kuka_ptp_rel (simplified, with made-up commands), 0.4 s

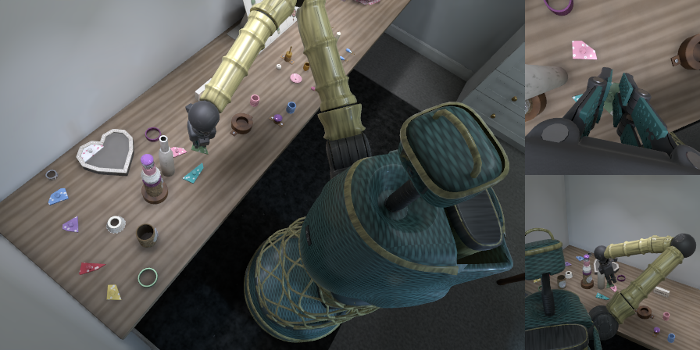R joints 153 55 25 134 97 78 -42, 528 -364 148, 4 -29 -96, -98 -20 2, 14. Torso joints 534. Base. Camera 538 294 1154, -19 -45 -87, -98 8 17

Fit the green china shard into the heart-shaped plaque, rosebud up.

PTP_REL {A1 2.82, A2 7.46, A3 -3.33, A4 -6.06, A5 -6.21, A6 -2.21, A7 -32.20}
GRIP(7.9)
